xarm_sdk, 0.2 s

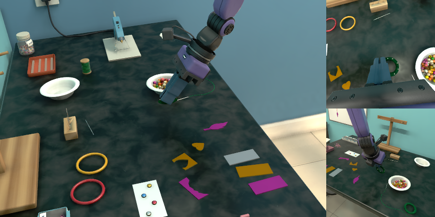R 587 -26 68, 44 43 -79, 69 -72 0, 3. Camera 145 653 563, 47 -70 -55, -85 -52 -6
arm.set_servo_cartesian([587.0, -26.0, 67.7, -179.8, -37.9, 43.7])
arm.set_gripper_position(25)

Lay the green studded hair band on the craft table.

arm.set_servo_cartesian([583.5, 13.1, 72.7, -179.8, -37.9, 44.2])
arm.set_gripper_position(54)
